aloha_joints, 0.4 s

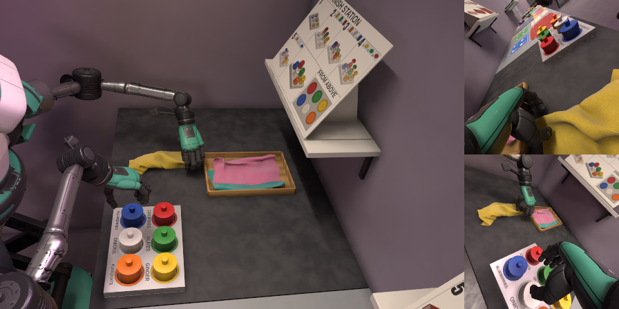R joints 113 46 -85 135 -110 75 -117, 413 -16 936, 0 0 -100, 86 51 0, 50, tips 15 15 124, 21 79 126, 4 79 125, -13 80 122, -28 82 109. L joints 81 59 -68 79 111 -71 -64, 578 279 808, 1 -1 -100, -25 97 -1, 36, tips 15 -21 125, 21 -72 125, 4 -73 125, -13 -73 122, -28 -75 109. Torso joints 158. Base. Camera 545 -733 1694, 14 76 -64, 99 -11 10
[1.414, 1.031, -1.187, 1.376, 1.944, -1.231, -1.111, 0.38, 0.015, -0.021, 0.125, 0.021, -0.072, 0.125, 0.004, -0.073, 0.125, -0.013, -0.073, 0.122, -0.028, -0.075, 0.109, 1.968, 0.794, -1.481, 2.349, -1.915, 1.312, -2.050, 0.52, 0.015, 0.015, 0.124, 0.021, 0.079, 0.126, 0.004, 0.079, 0.125, -0.013, 0.080, 0.122, -0.028, 0.082, 0.109, 0.158, 0.000, 0.000, 0.000]

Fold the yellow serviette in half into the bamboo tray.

[1.423, 1.017, -1.232, 1.392, 1.944, -1.185, -1.096, 0.38, 0.015, -0.021, 0.125, 0.021, -0.072, 0.125, 0.004, -0.072, 0.124, -0.013, -0.074, 0.122, -0.028, -0.075, 0.109, 1.991, 0.796, -1.500, 2.349, -1.908, 1.299, -2.046, 0.52, 0.015, 0.014, 0.124, 0.021, 0.079, 0.126, 0.004, 0.079, 0.125, -0.013, 0.080, 0.122, -0.027, 0.081, 0.109, 0.157, 0.000, 0.000, 0.000]
